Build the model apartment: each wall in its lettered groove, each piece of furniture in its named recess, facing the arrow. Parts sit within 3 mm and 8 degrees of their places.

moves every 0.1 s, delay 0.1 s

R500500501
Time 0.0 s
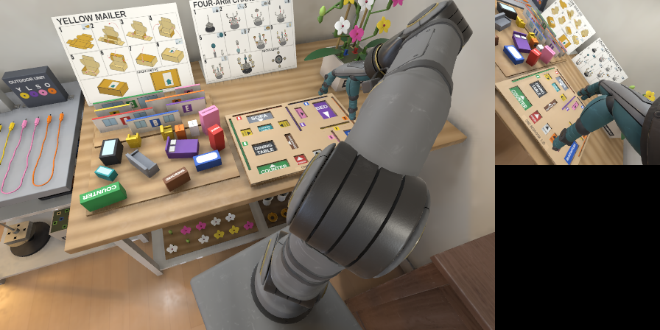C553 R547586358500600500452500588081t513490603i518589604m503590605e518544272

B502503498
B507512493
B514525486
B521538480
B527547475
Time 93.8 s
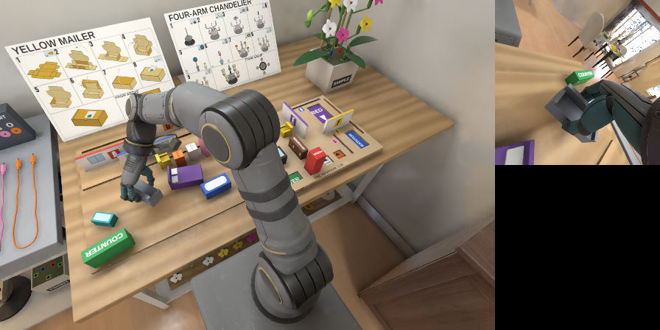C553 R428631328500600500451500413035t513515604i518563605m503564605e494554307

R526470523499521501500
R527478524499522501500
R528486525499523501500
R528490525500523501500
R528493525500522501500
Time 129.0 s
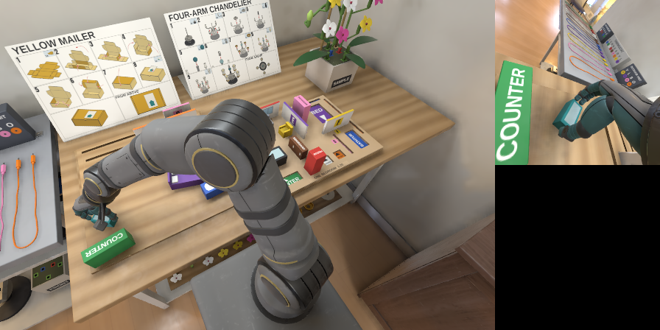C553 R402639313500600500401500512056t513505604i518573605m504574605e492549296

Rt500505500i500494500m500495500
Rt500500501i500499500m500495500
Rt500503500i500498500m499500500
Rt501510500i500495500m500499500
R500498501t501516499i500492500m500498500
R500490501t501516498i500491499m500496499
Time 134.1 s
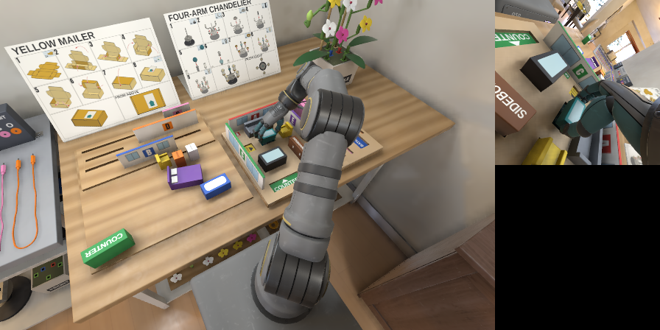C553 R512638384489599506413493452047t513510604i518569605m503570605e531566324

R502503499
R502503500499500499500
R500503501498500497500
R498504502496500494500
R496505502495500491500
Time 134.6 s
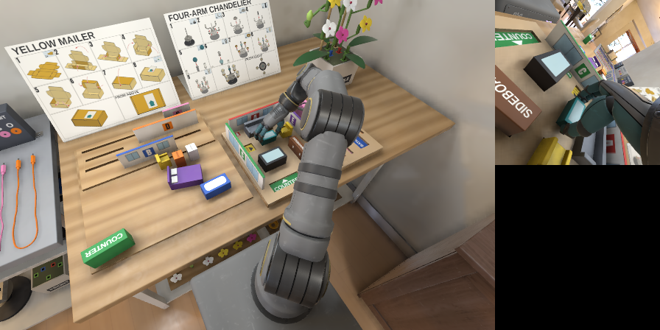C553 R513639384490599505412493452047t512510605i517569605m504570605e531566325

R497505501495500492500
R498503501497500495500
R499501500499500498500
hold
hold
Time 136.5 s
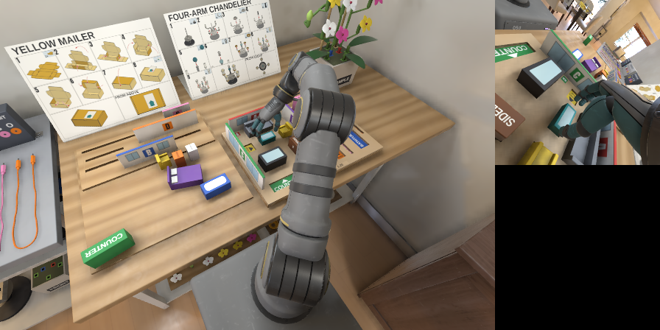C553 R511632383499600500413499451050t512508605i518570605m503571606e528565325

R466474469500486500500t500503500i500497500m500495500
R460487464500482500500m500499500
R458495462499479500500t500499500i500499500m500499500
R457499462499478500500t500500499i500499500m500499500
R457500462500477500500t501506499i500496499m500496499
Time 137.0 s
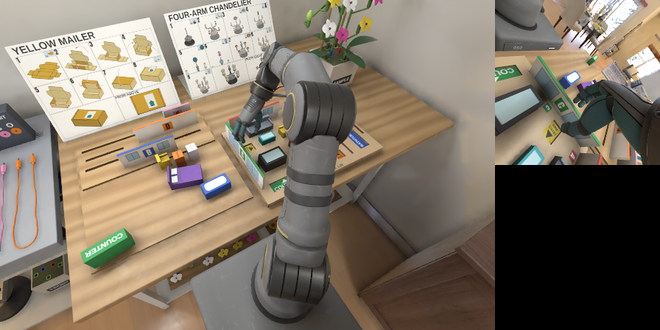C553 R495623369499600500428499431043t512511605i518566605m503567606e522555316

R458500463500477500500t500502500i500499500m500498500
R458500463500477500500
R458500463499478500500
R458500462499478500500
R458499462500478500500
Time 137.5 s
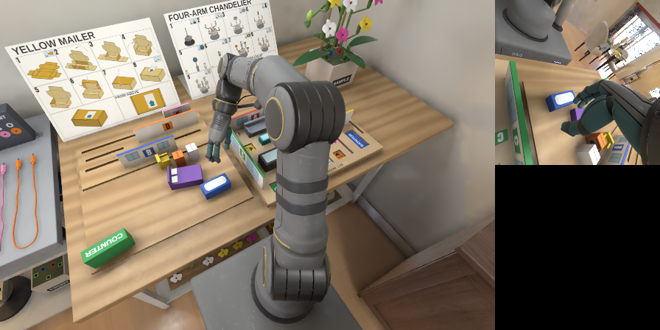C553 R476623352500600500456500410039t513513605i517565605m503565606e515551310

R458499462500477500500
R458499463500477500500
R458500463500477501500
R458500463500477501500
R458500462500478501500
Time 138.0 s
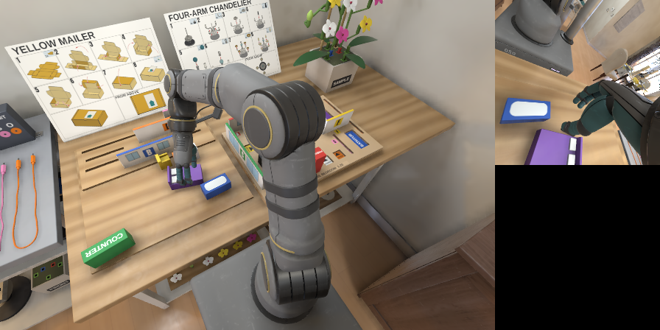C553 R458623335500600500490500400040t513513605i517565605m503565606e508550308

R458500463500478500500
R459500463500478500500
R459500463500477500500
R459499462500477500500
R458500462499477500500
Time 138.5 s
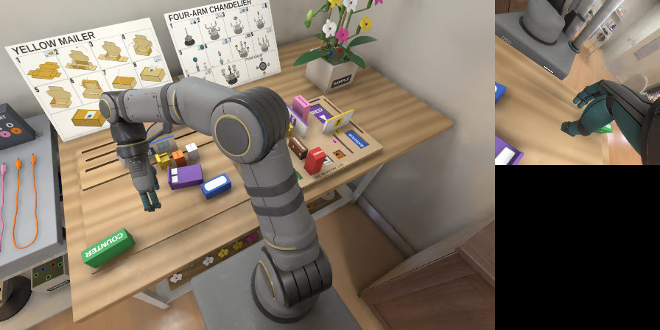C553 R441623320500600500522500402040t513513605i517565605m503565606e497554309

R457500462499478500500
R456502460500480501500
R455504459500483501500
R457508461500487501500
R463512467500491500500
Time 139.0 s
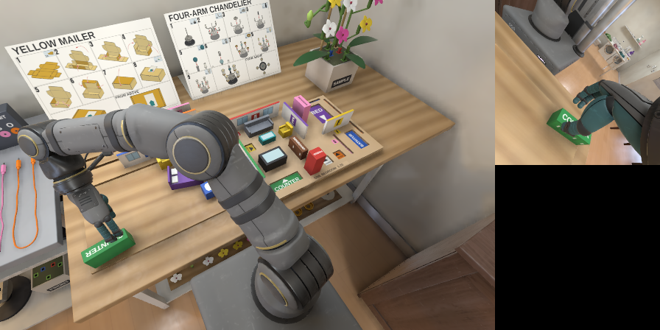C553 R419624300500600500554500416040t513513605i517565605m503565606e480563308

R475515478
R486514488
R495509496500500501500
hold
R501500500
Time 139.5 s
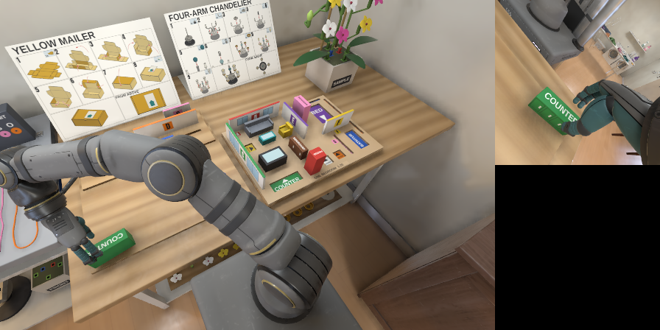C553 R410630292500600500559500419040t513513605i517565605m503565606e469572305

hold
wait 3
R502499501
hold
hold
R501499501
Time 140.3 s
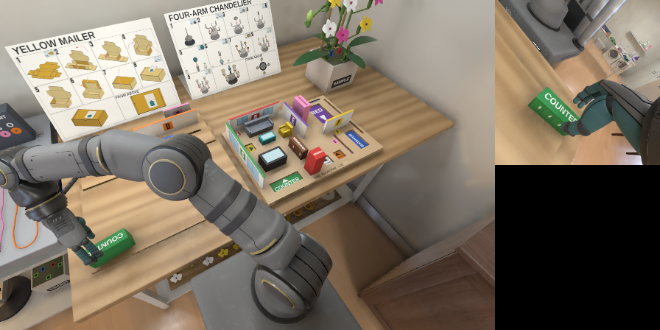C553 R410630292500600500559500419040t513513605i517565605m503565606e469572305

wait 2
R500505500
R500511500499500500500
R500517500
R500518500t500502500i500497500m500497500
R501516500t500505500i500495500m500494500
R501512500i500495500
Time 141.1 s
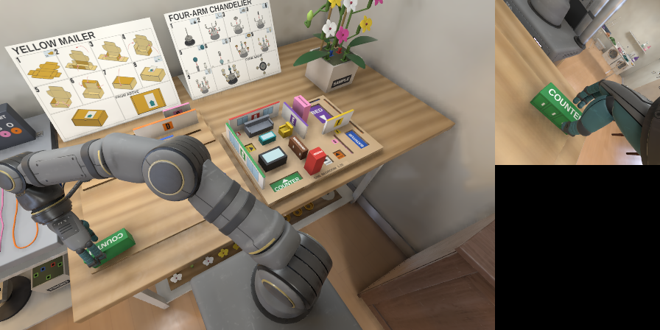C553 R410635292500600500559499419039t513513605i517565605m503565606e469574305

R501507501t500505500i500495500m500494500
Rt500505500i500495500m500494500
Rt500505500i500495500m500494500
Rt500501499i500499499m500499499
Rt501509498i500495498m500497498
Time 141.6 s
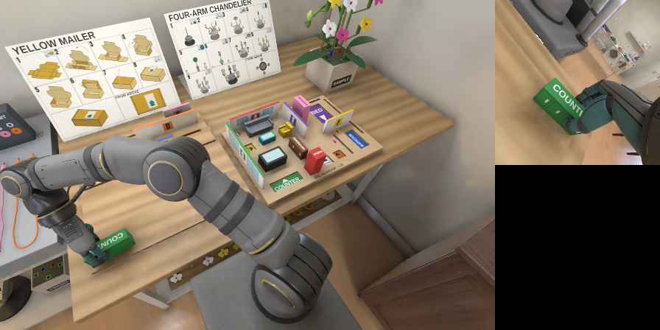C553 R410638292500600499559499419027t513518605i517558606m503557606e468575306

R501499501t501517495i500491497m500495497
R501494500t502522494i500488497m500493498
R501488500t501520494
R501477500i499488497
R501468501m501492497
R500457501i499487496
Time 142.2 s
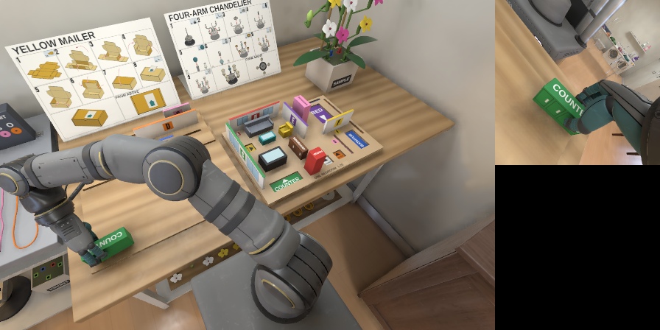C553 R410635292500600500559500419025t513520604i518557605m503557606e469574306

R501452500
R501452500
R501458500
R501468500
R501478501
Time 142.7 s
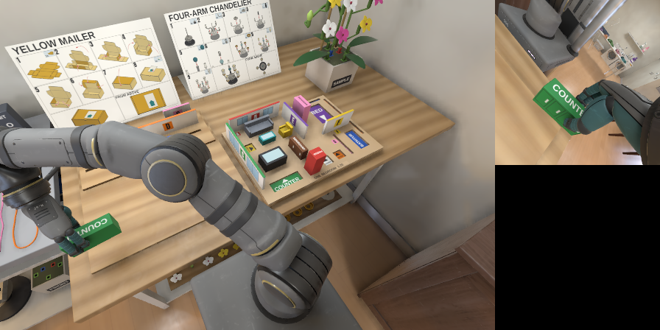C553 R410615292500600500559500419025t513520604i517557605m504557605e470570303

R501488501
hold
hold
hold
hold
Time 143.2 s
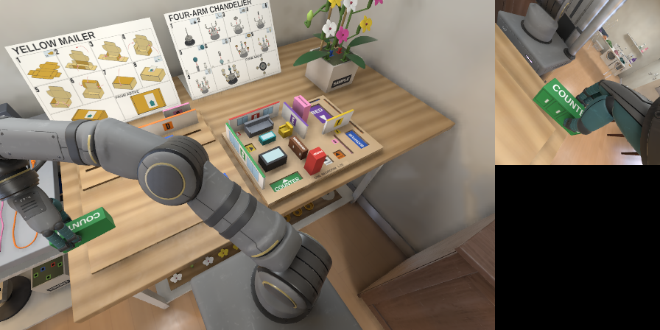C553 R410610292500600499559500419025t513520604i517557605m504557605e469570302

B498493500
B495480500
B492464500
R504498501500500501500 B489451500
B486442500
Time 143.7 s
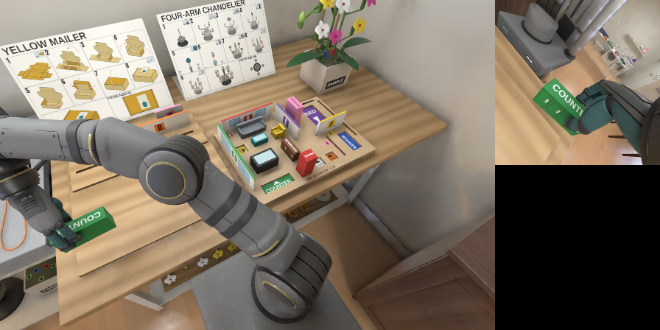C553 R413610294500600500559499419025t513520604i517557605m504557605e473569303

B485438500
B486439500
B487443500
B489452500
B491464500
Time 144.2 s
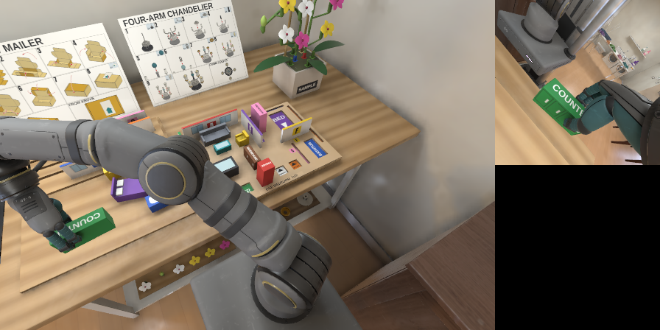C553 R414613291500600500559500419025t513520604i517557605m504557605e471572300

B495479500
hold
hold
R499500501
R501499501
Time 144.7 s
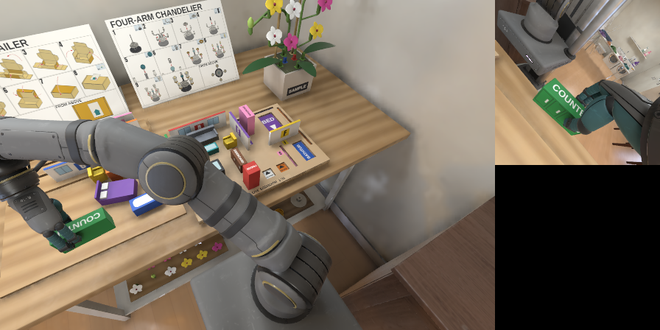C553 R413617292500600500559500419025t513520604i517557605m504557605e473576302

hold
hold
hold
R509495505
R519491511
R535489521499501500500
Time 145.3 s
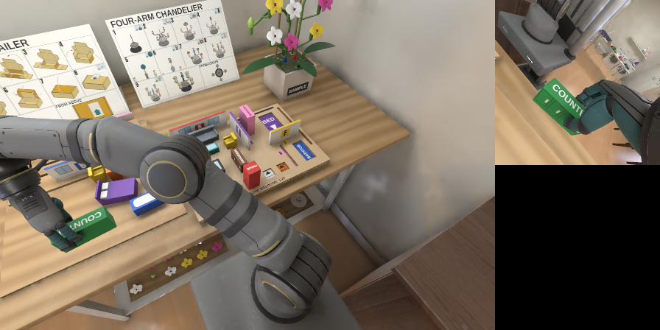C553 R415616293500600500559500419025t513520604i517557605m504557605e473576302

R546490528
R554493533498502499500
R557496534498502498500
R558498534498503498500
R558499534498503498500
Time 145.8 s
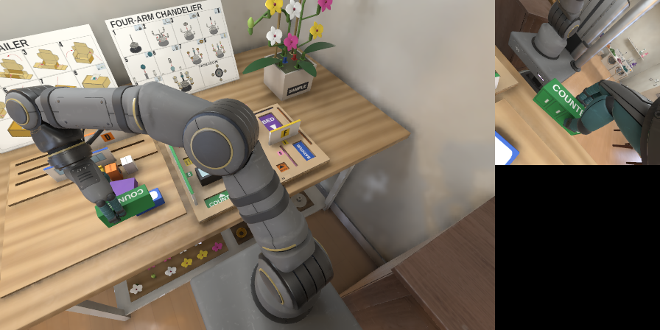C553 R435613305500600498557498418025t513520604i517557605m504557605e491563306

R558499534497503498500
R557499535497502498500
R557499535497502498500
R555501533498502498500
R550508530498502498500
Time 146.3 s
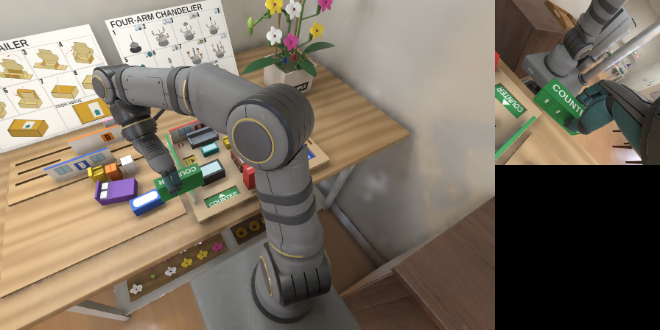C553 R458613319502600494554494416025t513520604i517557605m504557605e506555303

R542518525498502498500
R532533520498502498500
R523545515498502499500
R515551510
R508549506
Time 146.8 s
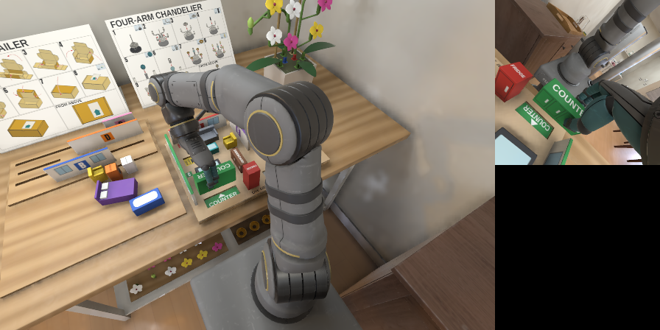C553 R476626330504599490550489414025t513520604i517557605m504557605e512555304

R503538502500500499500
R501526501
R500513501
hold
hold
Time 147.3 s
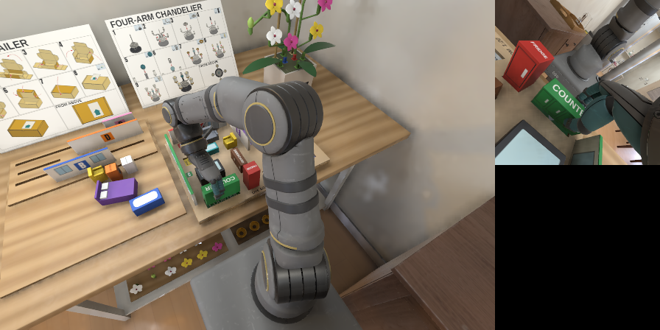C554 R478640331505599490550488414025t513520604i517557605m504557605e511559311

hold
R501499500
hold
R500500499
R500501499
R500503499
R500504500
R500503501
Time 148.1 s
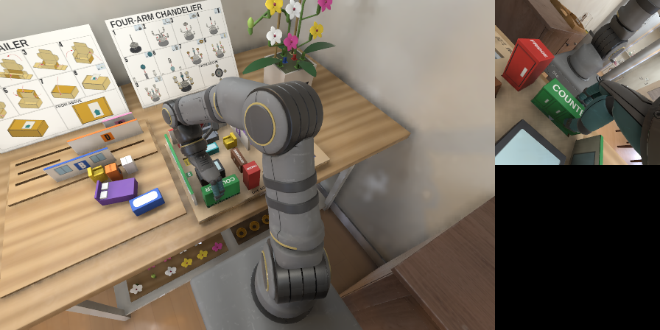C553 R478640330505599490550489414025t513520604i517557605m504557605e511559311

R501502502
R501502502502500501500
R501503500504500501500
R501505498506500501500
R501505497507500500500
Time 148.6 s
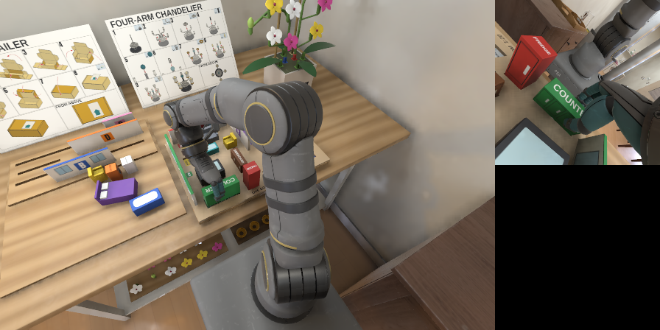C554 R478642331504600492550491414025t513520604i517557605m504557605e511559311

R501506497508500500500
hold
hold
hold
R500500501499500500500
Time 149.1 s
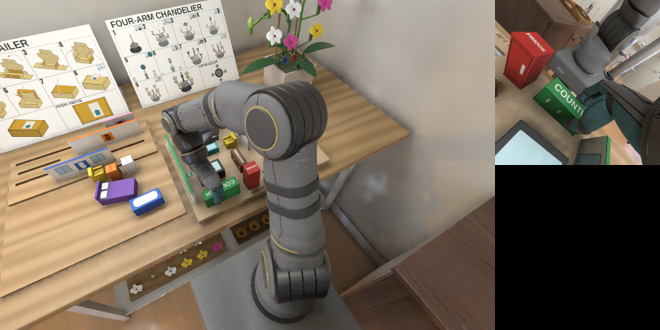C553 R478643330504600501550498414025t512520604i517557605m504557605e511557308

hold
hold
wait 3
R500500502498500500500
R499498503495501499500
R497497504492501498500
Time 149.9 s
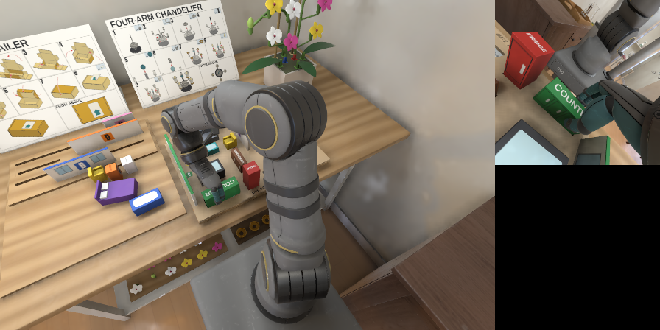C553 R478643330504600500550497414025t512520604i517557605m504557605e511557308

R496495505492501497500t503519495i500488497m499493498
R498498503495501500500
R501501500500500503500
R504504498504500506500
R504505498506500507500
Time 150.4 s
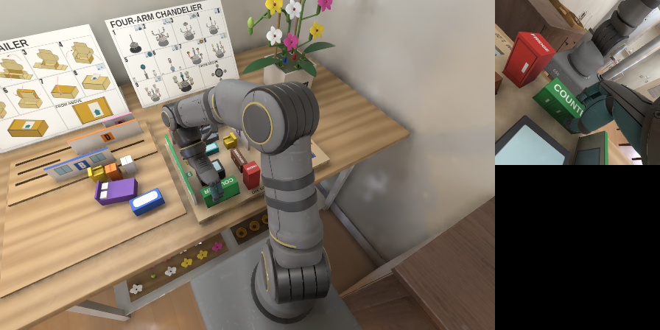C554 R477642330505599491549489413025t513520604i517557605m503558606e510560312

R503504498505501506500
R502502499503500504500
hold
hold
Rt502518495
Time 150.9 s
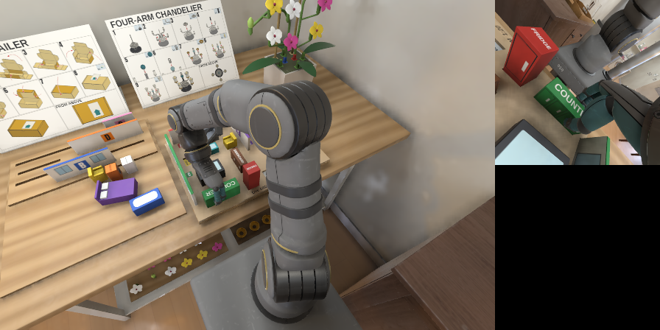C553 R478644330498600497550498413025t513520604i517557605m502557605e512557308

Rt501509498i500494499m500497499
Rt500499500i500501500m500501500
R500500501
Rt500499500i500502500m500502500
Rt500498500i500502500m500502500
Rt500497500i500503500m500503500
Rt500495500i500505500m500505500
Rt500497500i500503500m501504500
Ri500502500
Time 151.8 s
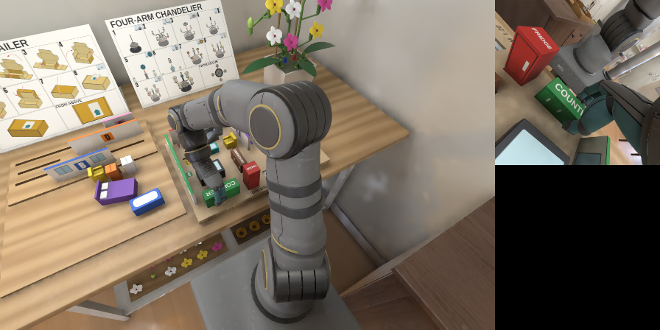C553 R478644330498600497550498413036t513515604i517563605m502563606e512557308

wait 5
R500500500
hold
hold
R500491500
R498482500
R492470500
R483465499t500498500i500502500m500502499
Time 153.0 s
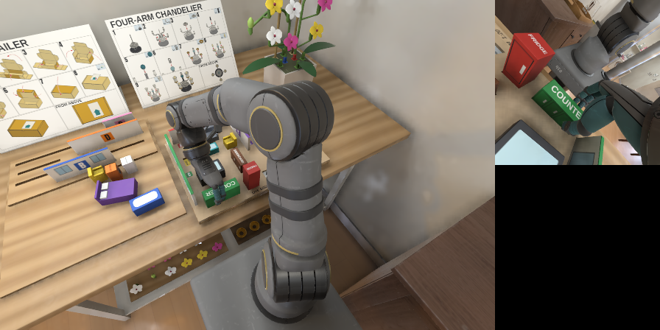C554 R477640330498600497550499413038t513514604i517564605m503565606e513556306

R470466499t500495500i500505500m500505499
R458472498501499499500
R449482498m500503500
R444489497501498499500
R441497497
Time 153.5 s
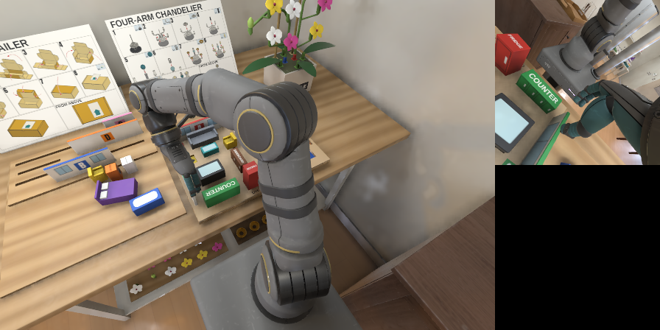C553 R464628329499600498550499414046t512510604i518569605m503569605e508557307

R441503497501499500500
R444510497501499500500
R449517498502499500500
R459525498501499500500
R470530499
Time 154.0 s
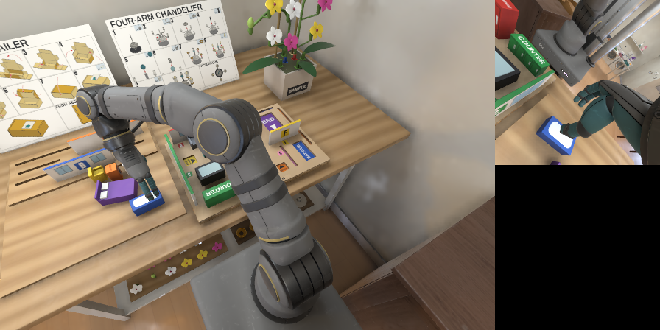C554 R438630327500600499552499415047t512509604i518569605m503569605e492570316

R483528500
R493522501
R498512500
R501505500
hold
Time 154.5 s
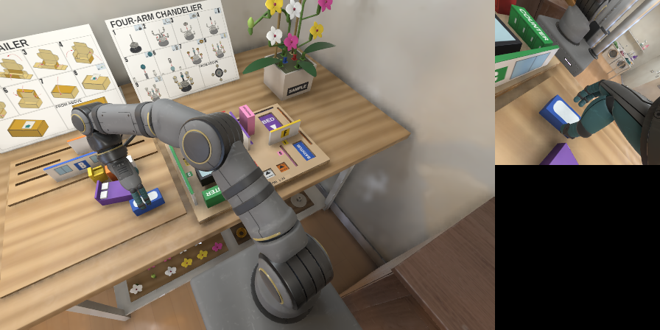C554 R430641327500600500553500415047t512509604i518569605m503569605e484579318

hold
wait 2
R501505500
R501511500
R501517500
R501518500t500504500i500497500m500498500
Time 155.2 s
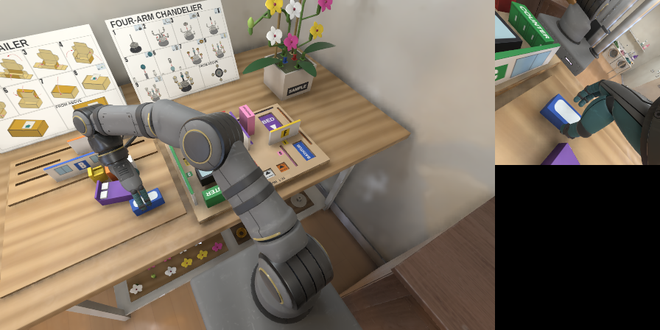C553 R430642327500600500553500415047t512509604i518569605m503569605e484579318

R500515500t500506500i500495500m500495500
R500511500
R500506500t500505500i500495500m500495500
Rt500504500i500495500m500495500
Rt500504500i500497500m500495500
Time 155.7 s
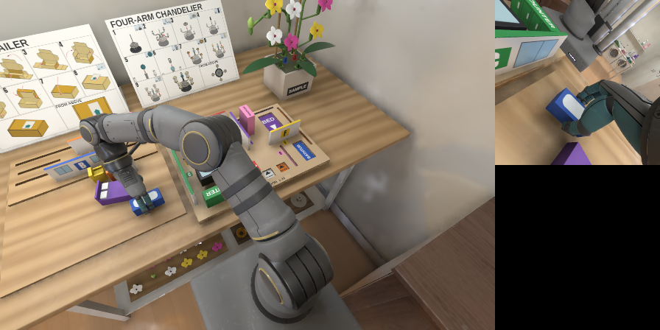C554 R430649327500600500553500415037t512515604i518564605m503564605e483581319

Rt500502500m501500500
R501500501t501508499i500495499m500499500
Rt501513497i500492498m500497499
Rt501514497i500491498
Rt501514497i500490498m500494499
R501500501
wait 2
R501489501
R502476501
R506459502501503500500
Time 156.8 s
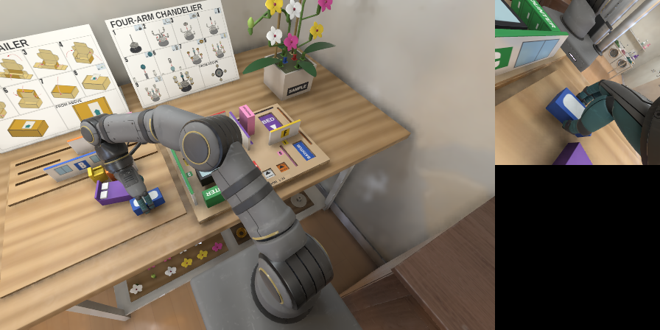C553 R430649327500600500553500415033t513516604i518562605m503563605e484581319

R511449504501505500500
R519446508501509500500
R526450511500512500500
R535459514500516500500
R542467517500519500500
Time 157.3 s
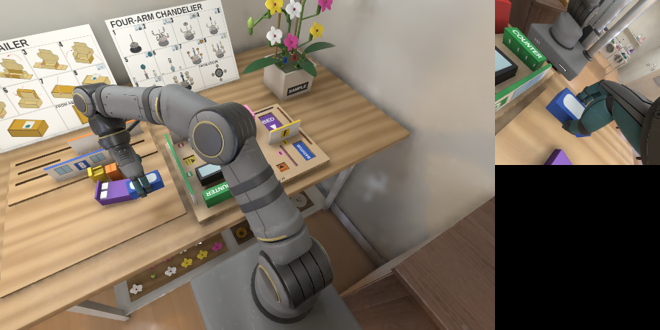C553 R436628329500600501544501410033t513516604i518562605m503563605e491571317

R549476520501521499500
R554483522501522499500
R557491523501522499500
R558496524501523499500
R558499525501523499500
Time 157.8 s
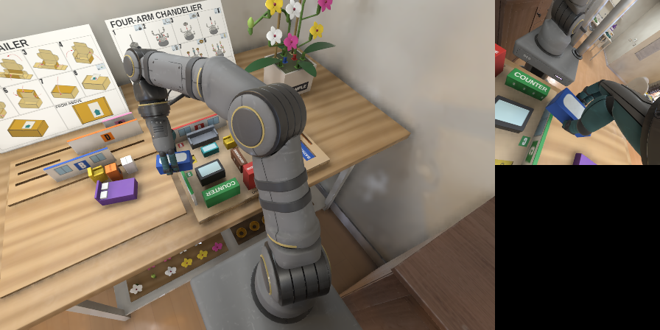C554 R457617338501600502514502401033t513516604i518562605m503562605e508559311

R558499525501523499500
R559499525501523499500
R558500524501523499500
R559500524500523498500
R558500525500523498500
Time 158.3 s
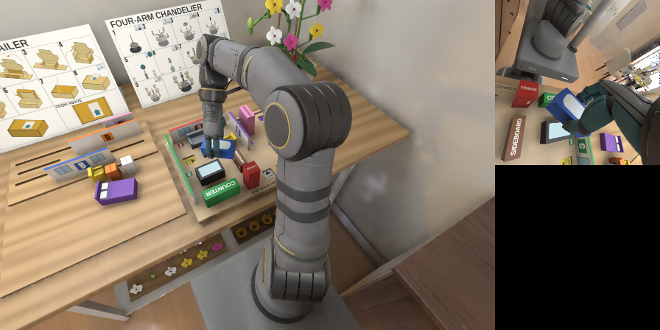C554 R483617349502600503478504403033t513516604i518562605m503562605e518555305

R558499525500523498500
R558500525501523498500
R558500524501523498500
R559501524501523498500
R558504524501523499500
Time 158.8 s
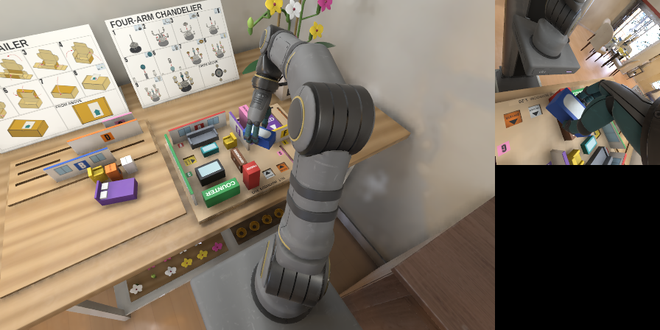C554 R507617359505600502448505415033t513516604i518562605m503562605e525556306

R557508524500523499500
R553515523500521499500
R549523521500519498500
R541532518500516498500
R533539514500513498500
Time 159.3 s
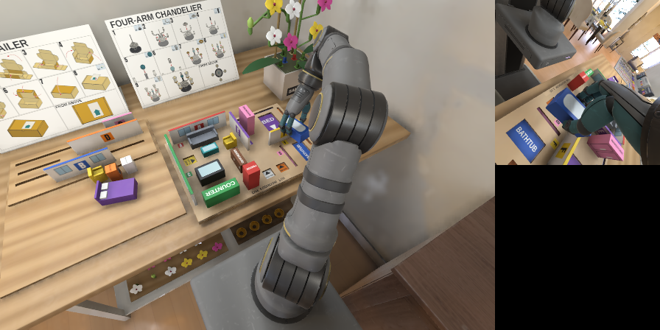C554 R534622370508600500420506440033t513516604i518562605m503562605e534562313

R522544510501509499500
R514544506501506499500
R507537503
R503526501
R500514501
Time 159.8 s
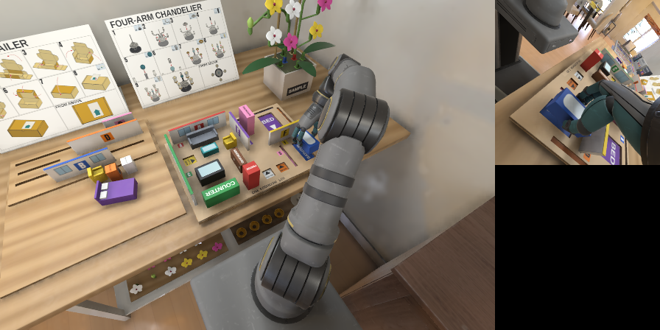C554 R544640375509600499413508452033t513516604i518562605m503562605e540569319

R499505500
hold
hold
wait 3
R499499500
hold
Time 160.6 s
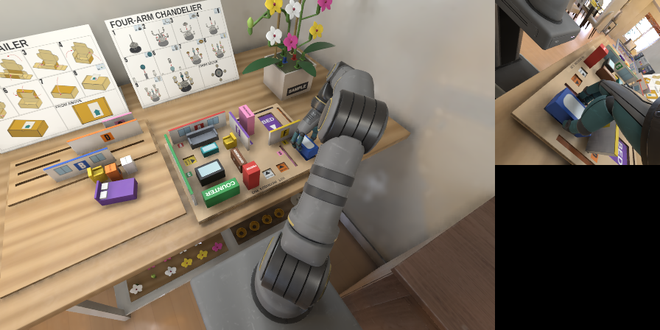C554 R544644375509600499413508452033t513516604i518562605m503562606e540570320

hold
R499500500500500501500
R499502499501500501500
R499503499501500502500
R500504499
R499503500m500494498
R498502500
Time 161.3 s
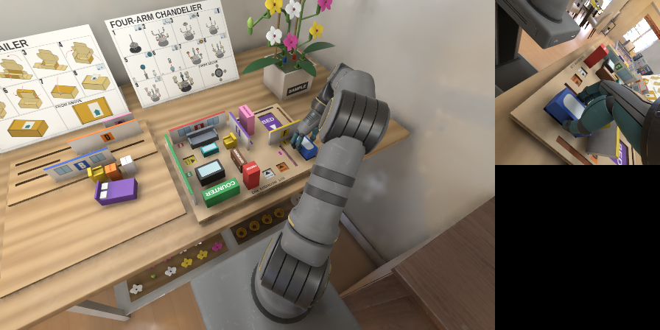C554 R544645374508600500413507452033t513516604i518562605m503562605e541570319

R497501501500500501500
R499503500500500503500
R501505500500500505500
R502506500501500508500
R502505500501500507500
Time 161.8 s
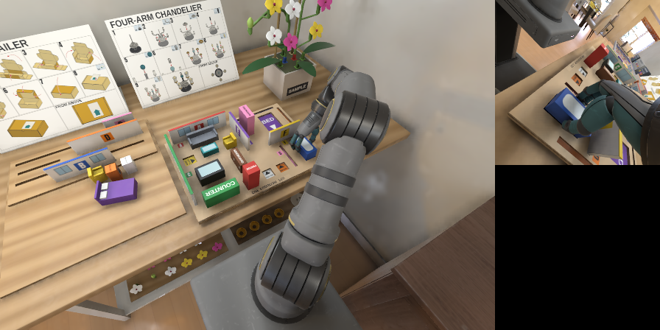C554 R544646375505600500412505452033t513516604i518561605m503562605e542571320

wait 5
R500501500
hold
hold
Rt501507499i500496499m500498499
R500500500t501500500i500499500m500499500
Rt500499500i500501500m500501500
Rt500499500i500502500m500502500
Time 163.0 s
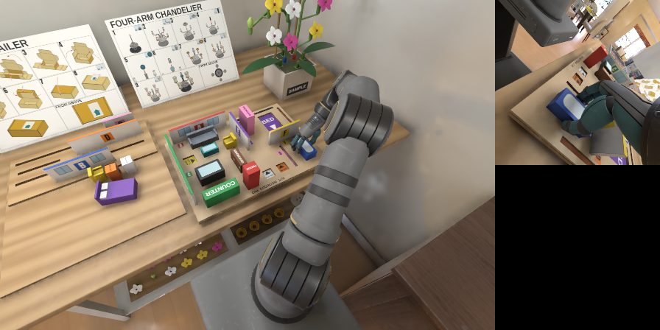C554 R544648374498600501412499452036t513514604i518563605m503563605e544572320

Rt500498500i500502500m500503500
Rt500497500i500503500m500503500
Rt500496500i500504500m500504500
Ri500504500
R500497501t500499500
R500488500
R498475500500501500500
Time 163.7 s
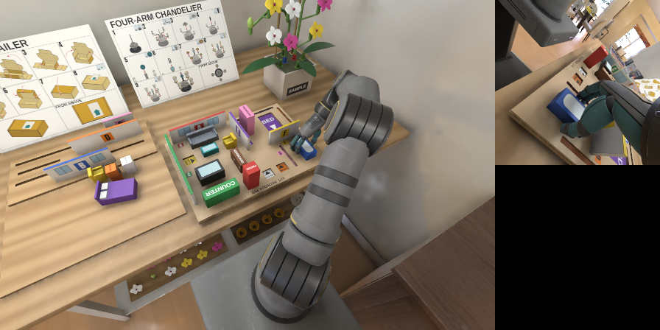C554 R544647374498600501412499452045t513510604i518568605m503568605e544572320

R493460499500503500500
R485453498499505500500t500501500
R474456496499508500500t500506500i500497500m500499500
R462467494499510501500t500503500m500497500
R451481492500514500500t500505500i500497500m500498500
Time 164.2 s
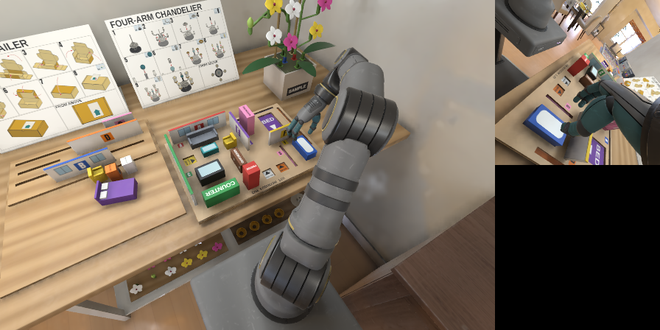C554 R538630373499600501409499459042t513513604i518567605m503568605e540566315

R443491490500518500500t500499500i500499500
R438497490500521500500t500499500
R436499489500522500500
R436500490500522500500
R436500489500522500500
